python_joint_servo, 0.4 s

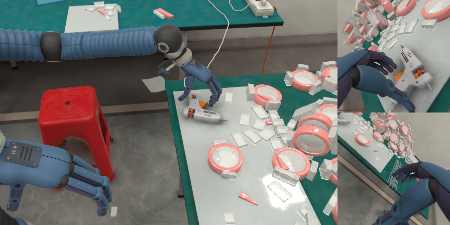R joints 88 60 -51 125 69 -99 56, 635 -295 294, 0 0 -100, 100 0 0, 116, tips 15 -27 139, 23 111 142, 6 111 142, -11 111 137. L joints 71 29 -47 76 49 -73 14, 966 208 40, 0 0 -100, -95 31 0, 88, tips 15 11 142, 23 -93 142, 6 -93 142, -10 -94 137. Torso joints 232. Camera 777 -581 742, 9 72 -69, 99 -12 1
right.servo_j([1.535, 1.041, -0.890, 2.178, 1.208, -1.723, 0.969])
right.gripper.move(0.116)
right.move_thumb(0.015, -0.027, 0.139)
right.move_index(0.023, 0.111, 0.142)
right.move_middle(0.006, 0.111, 0.142)
right.move_ring(-0.011, 0.111, 0.137)
left.servo_j([1.240, 0.504, -0.824, 1.333, 0.850, -1.277, 0.252])
left.gripper.move(0.088)
left.move_thumb(0.015, 0.011, 0.142)
left.move_index(0.023, -0.093, 0.142)
left.move_middle(0.006, -0.093, 0.142)
left.move_ring(-0.010, -0.094, 0.137)
torso.move(0.232)

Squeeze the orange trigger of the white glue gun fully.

left.servo_j([1.227, 0.504, -0.825, 1.330, 0.844, -1.263, 0.250])
left.move_thumb(0.015, 0.010, 0.142)
left.move_middle(0.006, -0.092, 0.142)
left.move_ring(-0.010, -0.093, 0.137)
